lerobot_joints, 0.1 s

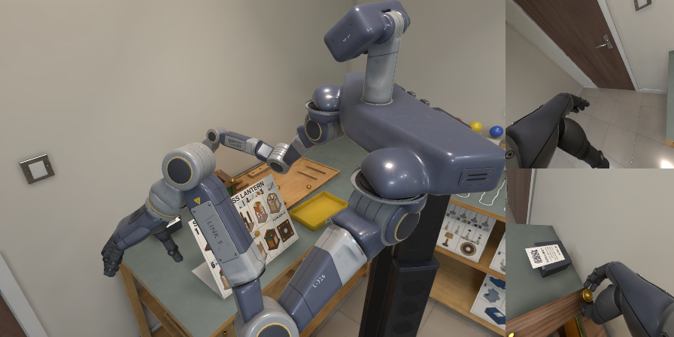R joints 58 50 -31 49 36 -60 -22, 548 -588 209, -1 0 -100, 96 -29 -1, 28, tips 15 26 125, 24 68 125, 7 69 125, -10 41 61, -22 40 55. L joints 28 69 -32 98 36 -115 25, 535 210 504, 0 0 -100, -100 0 0, 96, tips 15 12 123, 21 -106 124, 4 -106 125, -13 -107 122, -28 -104 102. Torso joints 722. Base. Camera 338 689 963, -3 -87 -49, -100 6 -4
{"right_j1.pos": 58.5, "right_j2.pos": 50.0, "right_j3.pos": -31.0, "right_j4.pos": 49.3, "right_j5.pos": 35.9, "right_j6.pos": -59.7, "right_j7.pos": -21.7, "right_grip.pos": 29, "right_thumb_x.pos": 15.0, "right_thumb_y.pos": 25.9, "right_thumb_z.pos": 124.5, "right_index_x.pos": 24.1, "right_index_y.pos": 68.1, "right_index_z.pos": 125.2, "right_middle_x.pos": 6.9, "right_middle_y.pos": 68.9, "right_middle_z.pos": 125.0, "right_ring_x.pos": -9.7, "right_ring_y.pos": 41.2, "right_ring_z.pos": 60.5, "right_little_x.pos": -21.8, "right_little_y.pos": 39.9, "right_little_z.pos": 54.7, "left_j1.pos": 28.1, "left_j2.pos": 68.8, "left_j3.pos": -32.0, "left_j4.pos": 98.1, "left_j5.pos": 36.1, "left_j6.pos": -115.1, "left_j7.pos": 25.0, "left_grip.pos": 100, "left_thumb_x.pos": 15.0, "left_thumb_y.pos": 12.0, "left_thumb_z.pos": 123.1, "left_index_x.pos": 21.1, "left_index_y.pos": -105.7, "left_index_z.pos": 124.2, "left_middle_x.pos": 4.0, "left_middle_y.pos": -106.2, "left_middle_z.pos": 125.3, "left_ring_x.pos": -12.5, "left_ring_y.pos": -106.9, "left_ring_z.pos": 121.6, "left_little_x.pos": -28.1, "left_little_y.pos": -104.4, "left_little_z.pos": 102.2, "t1.pos": 721.5, "forward.pos": 0.0, "left.pos": 0.0, "turn_left.pos": 0.0}

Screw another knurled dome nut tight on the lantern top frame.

{"right_j1.pos": 58.2, "right_j2.pos": 54.2, "right_j3.pos": -29.3, "right_j4.pos": 41.3, "right_j5.pos": 47.4, "right_j6.pos": -62.5, "right_j7.pos": -42.2, "right_grip.pos": 23, "right_thumb_x.pos": 15.0, "right_thumb_y.pos": 30.9, "right_thumb_z.pos": 124.5, "right_index_x.pos": 24.1, "right_index_y.pos": 64.1, "right_index_z.pos": 125.2, "right_middle_x.pos": 5.9, "right_middle_y.pos": 64.9, "right_middle_z.pos": 125.0, "right_ring_x.pos": -9.7, "right_ring_y.pos": 40.2, "right_ring_z.pos": 66.5, "right_little_x.pos": -20.8, "right_little_y.pos": 38.9, "right_little_z.pos": 59.7, "left_j1.pos": 28.1, "left_j2.pos": 68.8, "left_j3.pos": -32.0, "left_j4.pos": 98.1, "left_j5.pos": 36.1, "left_j6.pos": -115.2, "left_j7.pos": 25.0, "left_grip.pos": 100, "left_thumb_x.pos": 15.0, "left_thumb_y.pos": 12.0, "left_thumb_z.pos": 123.1, "left_index_x.pos": 21.1, "left_index_y.pos": -105.7, "left_index_z.pos": 124.2, "left_middle_x.pos": 4.0, "left_middle_y.pos": -106.2, "left_middle_z.pos": 125.3, "left_ring_x.pos": -12.5, "left_ring_y.pos": -106.9, "left_ring_z.pos": 121.6, "left_little_x.pos": -28.1, "left_little_y.pos": -104.4, "left_little_z.pos": 102.2, "t1.pos": 721.5, "forward.pos": 0.0, "left.pos": 0.0, "turn_left.pos": 0.0}
